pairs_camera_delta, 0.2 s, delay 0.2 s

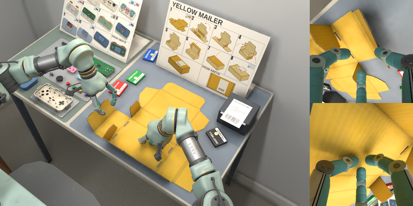R -23 134 1171, -38 34 86, -73 -68 -5, 14, tips 0 -13 146, 14 8 147, -14 8 147. L -187 11 1191, 26 74 63, -78 -23 58, 46, tips 0 34 147, 26 -15 147, -26 -15 147. Base. Camera 1015, 0 -63 -78

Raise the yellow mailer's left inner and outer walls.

R: position x=-1 y=+8 z=+9 rotation rx=-0.4 ry=-0.2 rz=+0.2 grip=+14 thumb thumb_x=+0 thumb_y=-21 thumb_z=+7 index index_x=+0 index_y=+0 index_z=+0 middle middle_x=+0 middle_y=+0 middle_z=+0 | L: position x=-10 y=-9 z=+2 rotation rx=-3.5 ry=+4.2 rz=-3.2 grip=-3 thumb thumb_x=+0 thumb_y=-6 thumb_z=-1 index index_x=+0 index_y=+0 index_z=+0 middle middle_x=+0 middle_y=+0 middle_z=+0 | base forward=+0 left=+0 turn_left=+0.0
